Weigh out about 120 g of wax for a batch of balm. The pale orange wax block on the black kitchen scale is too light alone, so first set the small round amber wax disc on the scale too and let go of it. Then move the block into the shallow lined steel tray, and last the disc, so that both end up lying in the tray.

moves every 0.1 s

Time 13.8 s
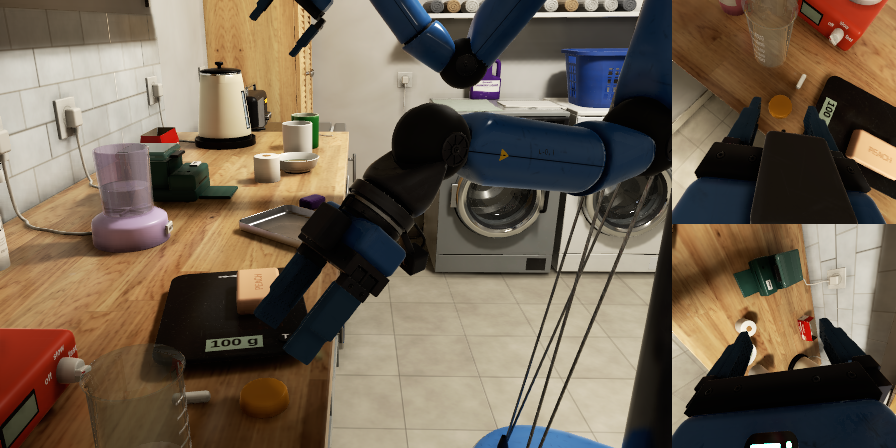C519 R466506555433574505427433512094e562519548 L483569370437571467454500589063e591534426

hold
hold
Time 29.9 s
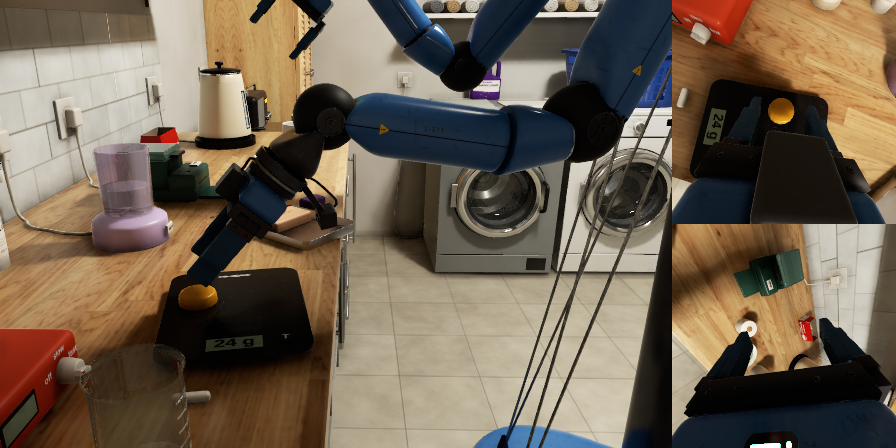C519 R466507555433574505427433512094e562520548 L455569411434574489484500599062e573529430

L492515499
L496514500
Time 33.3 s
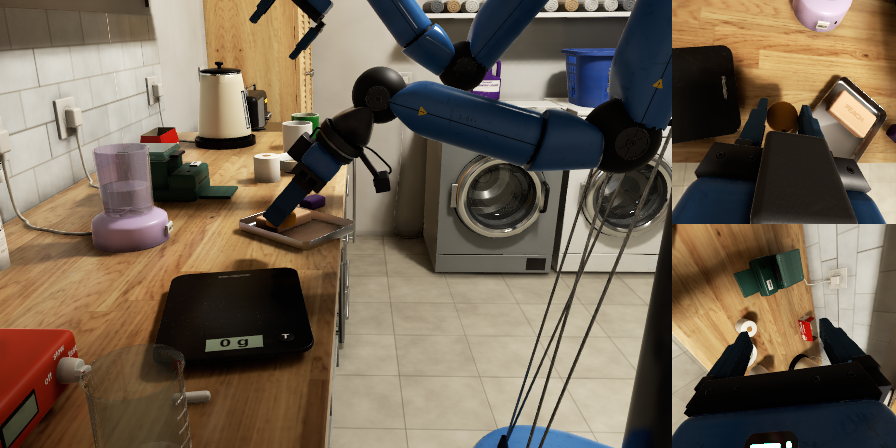C519 R466507555433574505427433512094e562520548 L476567459435576511517501598046e592535439

L520501542501509501500
L519504538501509501500
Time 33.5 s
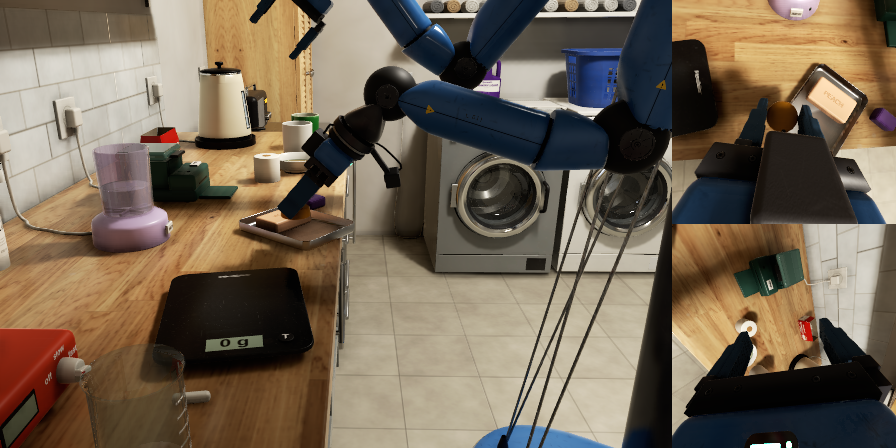C519 R466507555433574505427433512094e562520548 L479567466436575514522500597046e595536440

L516507533501508501500
L513513524501506500500
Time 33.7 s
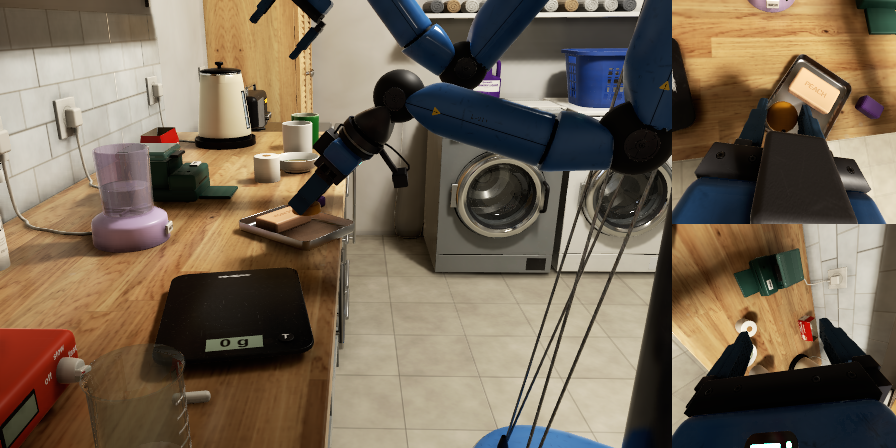C519 R466507555433574505427433512094e562520548 L484569476436575520530500595046e597536441

L509518516500504500500
L505520509
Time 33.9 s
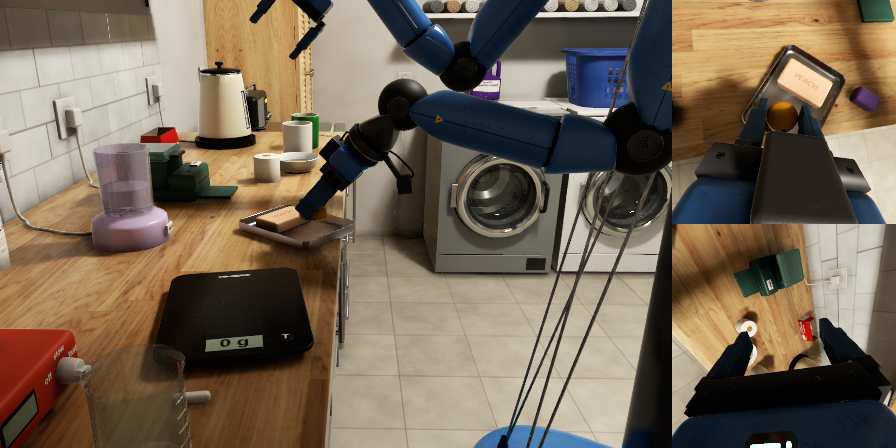C519 R466507555433574505427433512094e562520548 L486573480437575522533500594046e598536441

L502519503
L501515501
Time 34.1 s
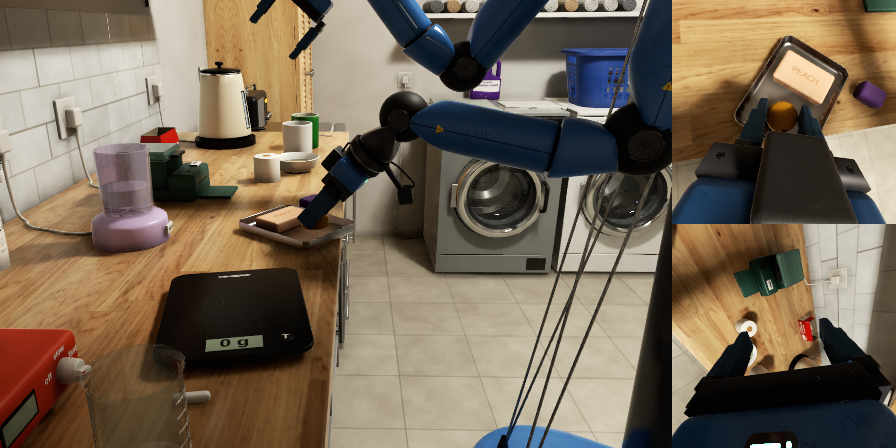C519 R466507555433574505427433512094e562520548 L486577481437575522533500594046e599536441

L500511500
L500506500
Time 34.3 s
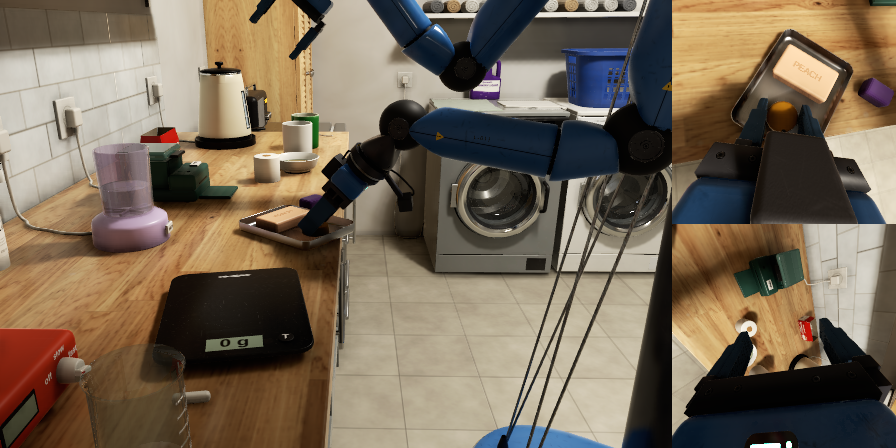C519 R466507555433574505427433512094e562520548 L486580481437575522533500594046e599536441

hold
hold
L501499500500500500512
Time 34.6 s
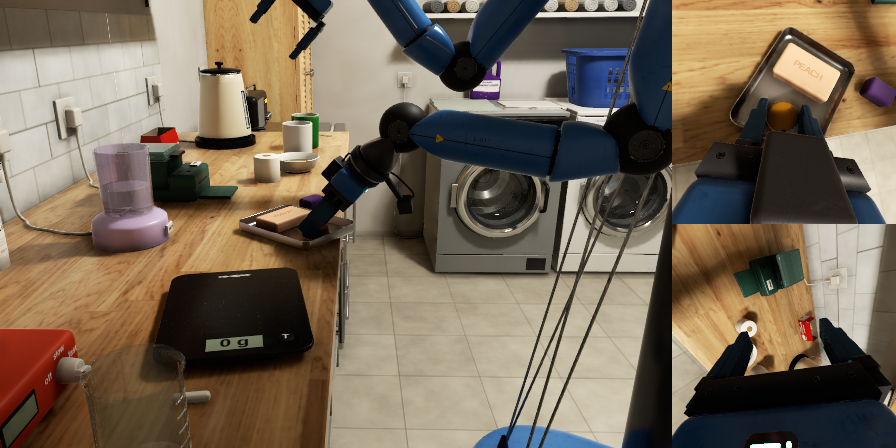C519 R466507555433574505427433512094e562520548 L486580481437575522533500594046e599536441

hold
L500500500
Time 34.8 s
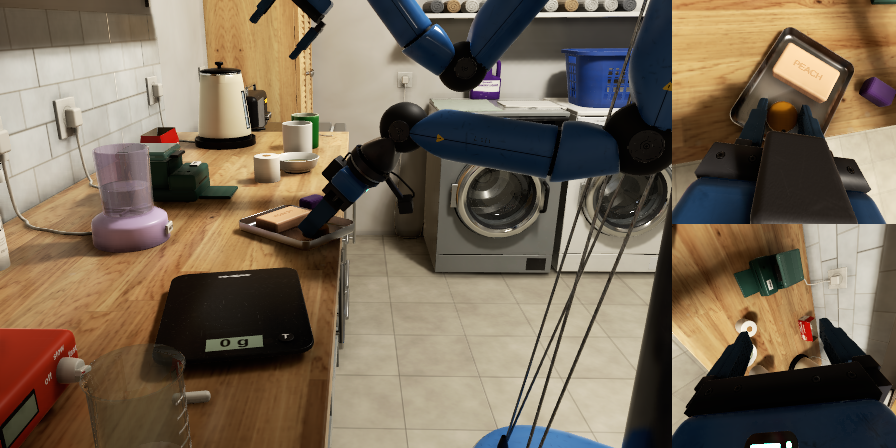C519 R466507555433574505427433512094e562520548 L487580481437575522533500594052e599536441

hold
L500498499
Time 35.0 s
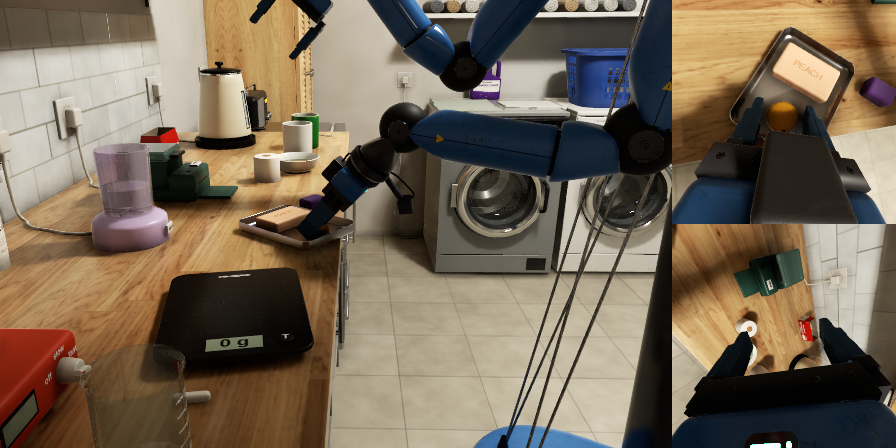C519 R466507555433574505427433512094e562520548 L486580481437575522533500594058e599536441

L500491499
L501483500500500500507
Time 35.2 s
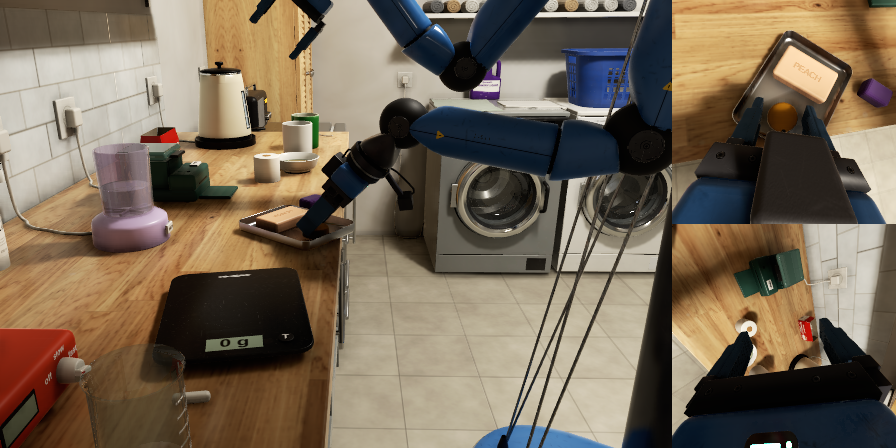C519 R466507555433574505427433512094e562520548 L487578481437575522533500594064e599536441

L505473499
L511465496500500500513
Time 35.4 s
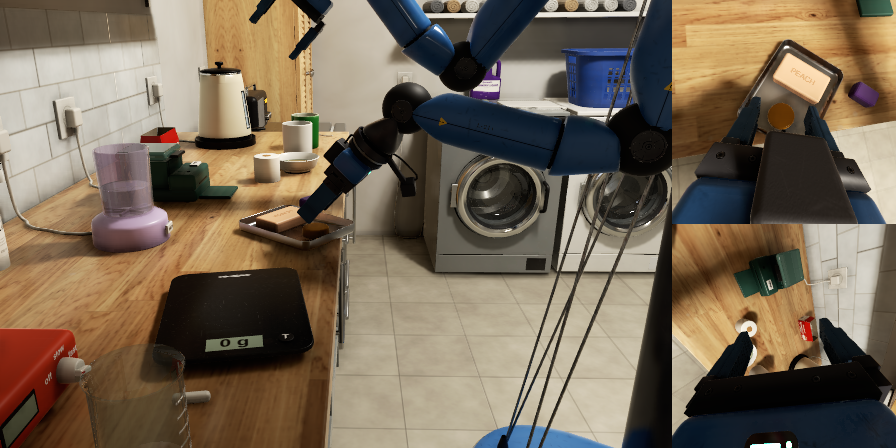C519 R466507555433574505427433512094e562520548 L487573480437575522533500594065e599536440

L519464493
L525467491500500500510
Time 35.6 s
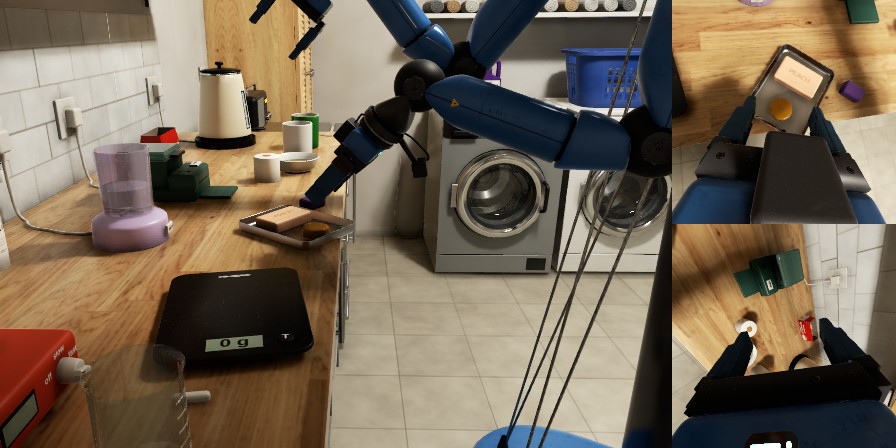C519 R466507555433574505427433512094e562520548 L491565479437574522533500594078e602537439

L526474491
L523480492500500500507
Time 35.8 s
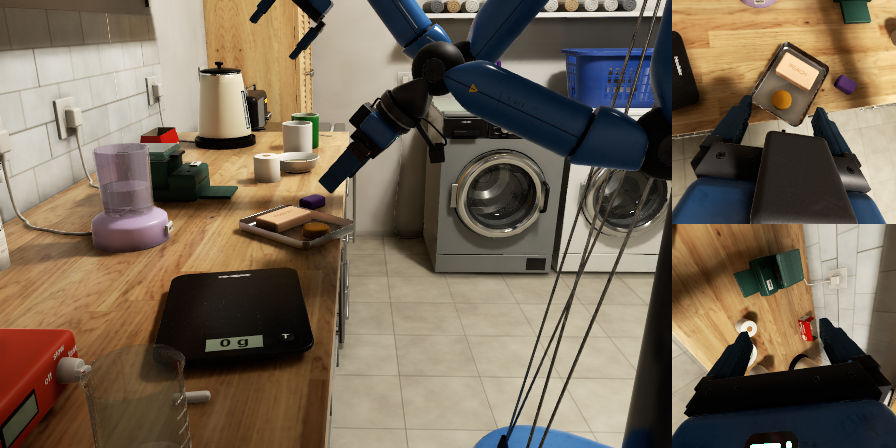C519 R466507555433574505427433512094e562520548 L499558476437574522533500594093e607537438

L517486494
L511491496
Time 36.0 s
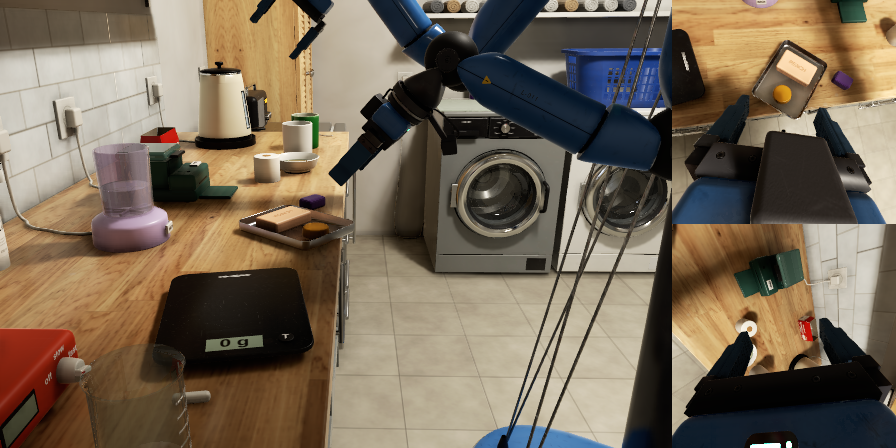C519 R466507555433574505427433512094e562520548 L502555475437574522533500594094e610537437

L506496498
L501498499
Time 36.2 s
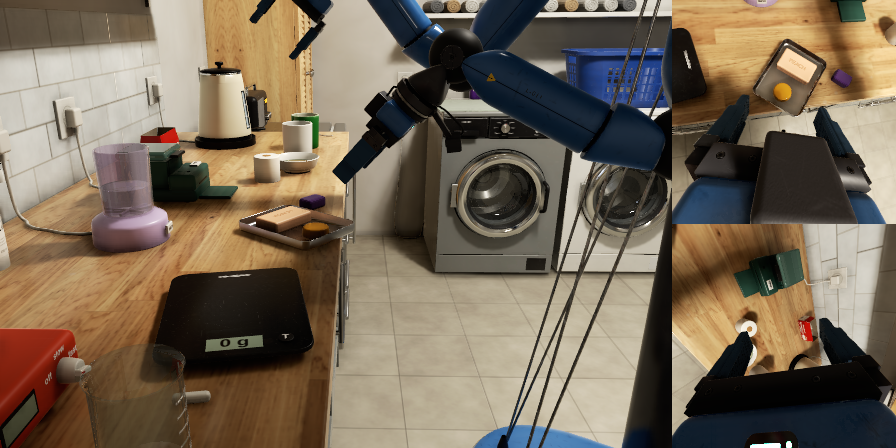C519 R466507555433574505427433512094e562520548 L503554475437574522533500594094e611537436

hold
hold
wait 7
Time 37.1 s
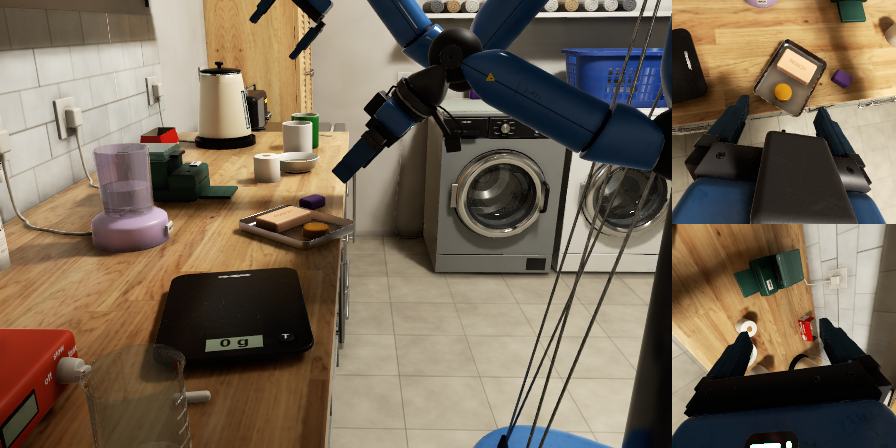C519 R466507555433574505427433512094e562520548 L503554475437574522533500594094e611537436

L501500500
hold
hold
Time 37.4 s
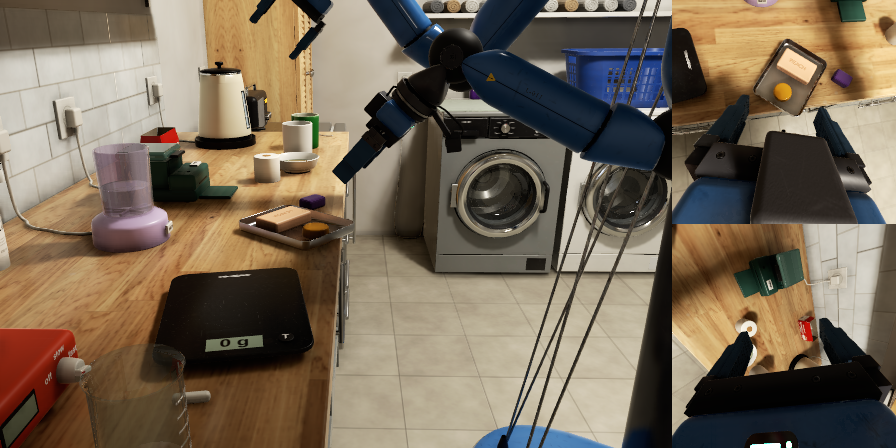C519 R466507555433574505427433512094e562520548 L503554475437574522533500594094e611537436

hold
hold
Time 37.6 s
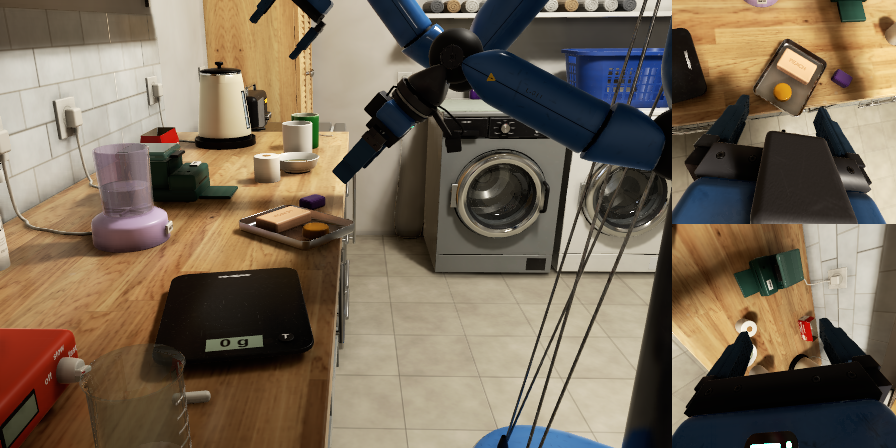C519 R466507555433574505427433512094e562520548 L503554475437574522533500594094e611537436

done
